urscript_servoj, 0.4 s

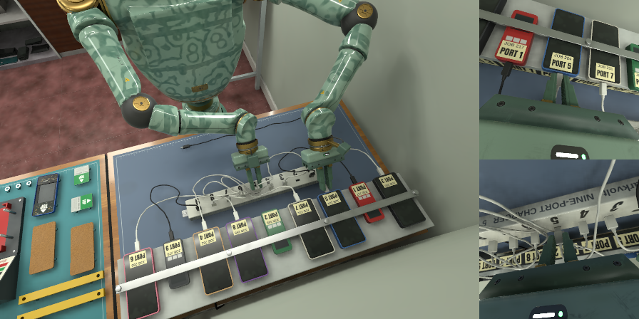R joints 72 -7 -108 73 50 -87 128, 521 86 68, 71 -1 -71, 1 100 0, 15. L joints 86 48 -110 95 44 -51 -86, 609 275 129, 70 -1 -71, -1 -100 0, 11. Torso joints 389. Base. Camera 805 -52 832, -45 13 -88, 30 95 -1
servoj([1.2634, -0.1199, -1.8918, 1.2663, 0.8780, -1.5238, 2.2333]) # right
rq_move(221) # right
servoj([1.5008, 0.8377, -1.9143, 1.6539, 0.7764, -0.8937, -1.4987]) # left
rq_move(230) # left
set_torso([0.389])
set_base([0.000, 0.000, 0.0000])

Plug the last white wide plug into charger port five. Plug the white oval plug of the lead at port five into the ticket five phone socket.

servoj([1.2477, -0.1322, -1.8991, 1.2202, 0.8615, -1.4835, 2.2101]) # right
rq_move(255) # right
servoj([1.4968, 0.8292, -1.9140, 1.6341, 0.7715, -0.8823, -1.5037]) # left
rq_move(255) # left
